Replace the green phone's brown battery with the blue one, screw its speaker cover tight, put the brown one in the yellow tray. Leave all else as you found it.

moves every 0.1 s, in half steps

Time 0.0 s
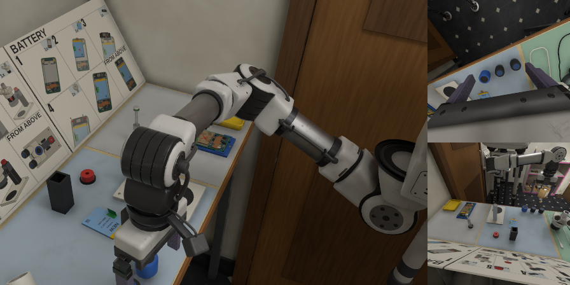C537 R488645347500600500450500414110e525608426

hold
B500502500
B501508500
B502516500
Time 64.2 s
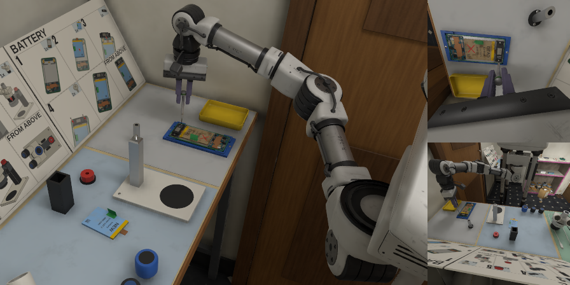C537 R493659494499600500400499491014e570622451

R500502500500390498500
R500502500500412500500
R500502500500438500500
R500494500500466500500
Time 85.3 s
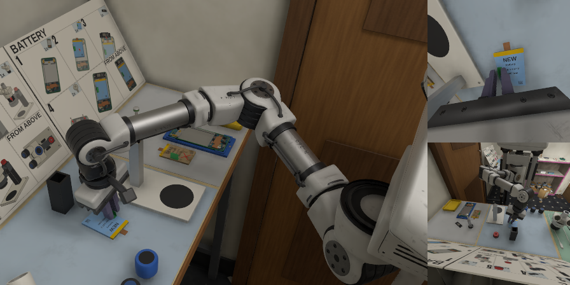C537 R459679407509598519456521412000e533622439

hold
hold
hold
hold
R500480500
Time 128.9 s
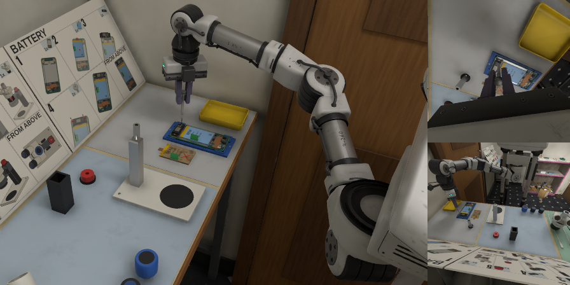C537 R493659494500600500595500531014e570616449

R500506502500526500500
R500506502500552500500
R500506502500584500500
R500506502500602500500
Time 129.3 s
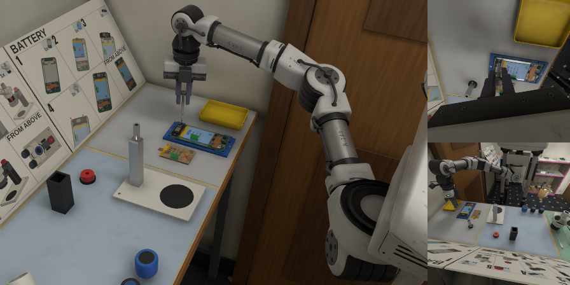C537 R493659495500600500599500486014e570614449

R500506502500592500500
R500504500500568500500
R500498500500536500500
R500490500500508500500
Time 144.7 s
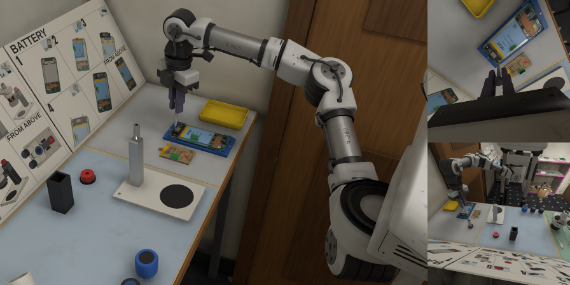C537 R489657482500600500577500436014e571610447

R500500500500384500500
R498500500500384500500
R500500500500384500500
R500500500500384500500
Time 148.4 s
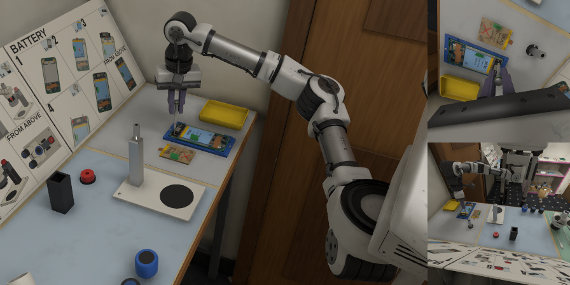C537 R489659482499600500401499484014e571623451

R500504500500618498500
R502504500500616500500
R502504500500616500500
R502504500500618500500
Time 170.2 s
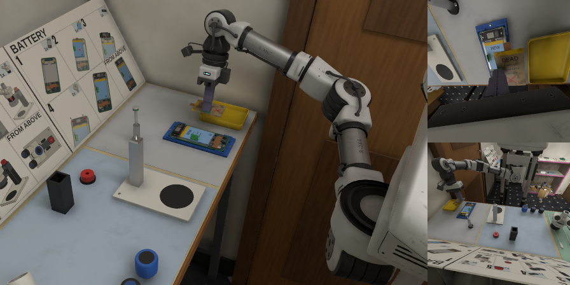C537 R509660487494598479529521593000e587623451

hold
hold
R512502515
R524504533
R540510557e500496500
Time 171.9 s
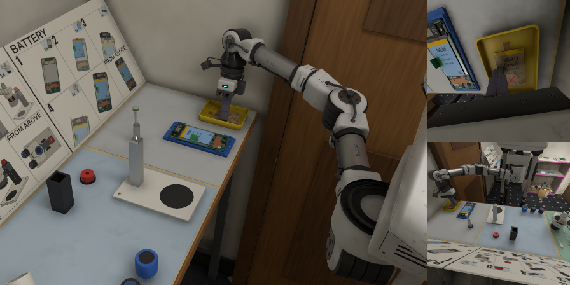C537 R524678507495598480529521593000e588630453

R500504500500500500517
hold
hold
hold
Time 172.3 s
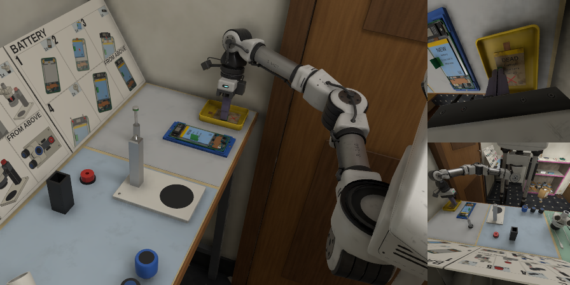C537 R524679507494598480529521593008e588630453

hold
hold
R500492500
R500474500
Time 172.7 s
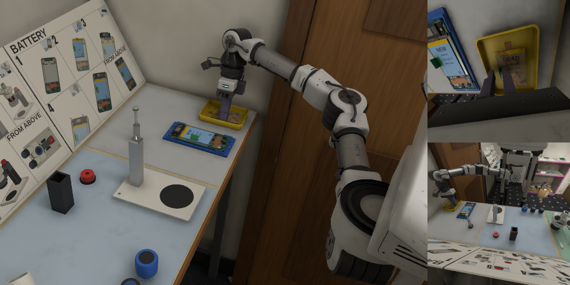C537 R524678507495598480529521593017e588630453

R498456498502500498540
R496442497506500497540
R493428493514500496540
R491410489524500495540
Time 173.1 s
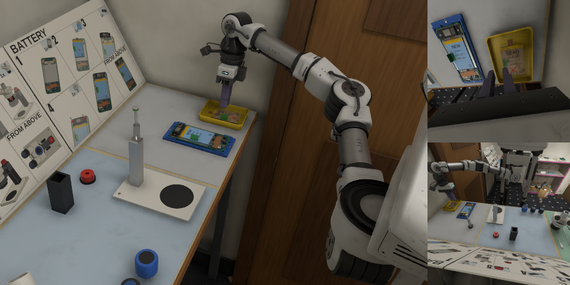C537 R523664506497599487530513595025e587623451

R491412489526500495540
R493432491520500495540
R496462497512500496540
R498484498506500497540
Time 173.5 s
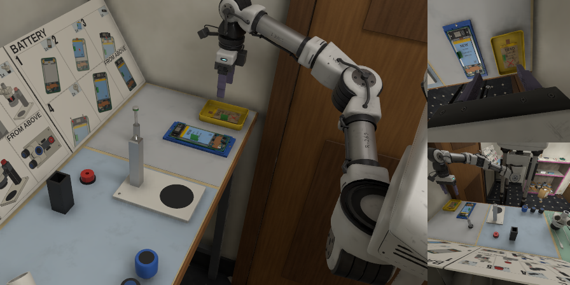C537 R521652505500600500530500595083e589614448

R498496500500500500534
R500500500
R500502500500500500500
hold
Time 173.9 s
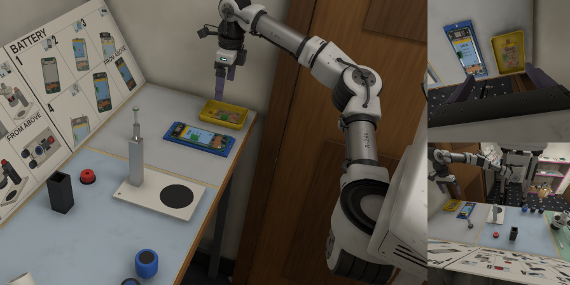C537 R521652505500600500530500595109e589613448

R500500500
hold
hold
hold
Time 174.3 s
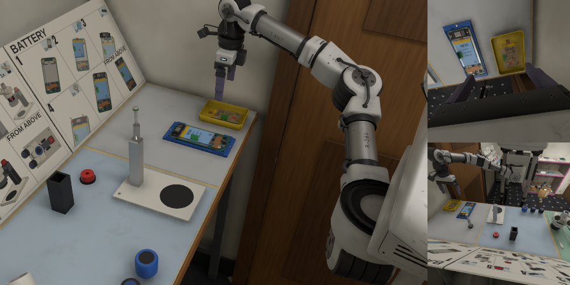C537 R521652505500600500530500595109e589613448

hold
hold
hold
hold
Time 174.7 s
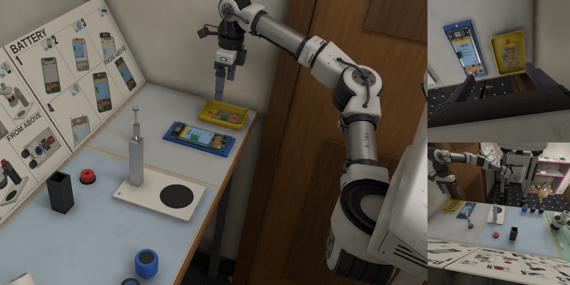C537 R521652505500600500530500595109e589613448

done
